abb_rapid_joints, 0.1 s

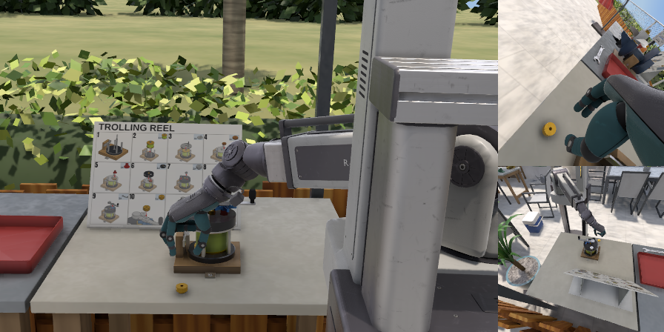R joints -46 76 39 37 -53 -68, 377 483 98, 3 5 -100, -12 99 5, 36, tips 15 22 122, 24 73 123, 7 74 123, -9 32 78, -18 32 70. Torso joints 697. Base. Camera -727 331 621, 96 2 -29, 3 -100 3
MoveAbsJ [-46.0,76.2,38.7,36.6,-53.3,-68.2], vmax, fine, tool0;
g_MoveTo 36.3;
Set_thumb [14.8,21.9,122.4];
Set_index [23.8,72.8,122.8];
Set_middle [6.7,73.5,123.2];
Set_ring [-8.5,31.7,78.5];
Set_little [-18.2,32.4,70.4];
Set_torso [697.1];
Set_base [0.0,0.0,0.0];

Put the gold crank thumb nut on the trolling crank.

MoveAbsJ [-46.8,73.8,50.4,35.3,-53.3,-66.7], vmax, fine, tool0;
g_MoveTo 36.1;
Set_thumb [14.9,21.8,122.4];
Set_index [23.8,72.3,122.8];
Set_ring [-8.6,31.5,78.1];
Set_little [-18.0,32.5,70.7];
Set_base [0.1,-0.1,0.0];
